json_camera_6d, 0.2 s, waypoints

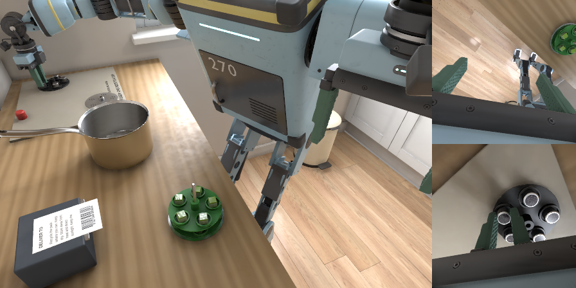R -669 -239 1028, 1 77 64, -5 -64 77, 21. L 174 11 303, 1 77 64, -74 -42 52, 110. Base. Camera 506, -1 -77 -64
{"right": {"position": [-0.669, -0.239, 1.028], "rotation": [-0.999, 0.037, -0.028, -0.045, -0.641, 0.766], "gripper": 0.021}, "left": {"position": [0.174, 0.011, 0.303], "rotation": [-0.667, 0.478, -0.571, -0.745, -0.422, 0.517], "gripper": 0.110}, "base": [0.000, 0.000, 0.000]}

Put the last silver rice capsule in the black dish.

{"right": {"position": [-0.669, -0.234, 1.032], "rotation": [-0.999, 0.035, -0.028, -0.044, -0.640, 0.767], "gripper": 0.036}, "left": {"position": [0.174, 0.011, 0.303], "rotation": [-0.667, 0.478, -0.571, -0.745, -0.422, 0.517], "gripper": 0.110}, "base": [0.000, 0.000, 0.000]}
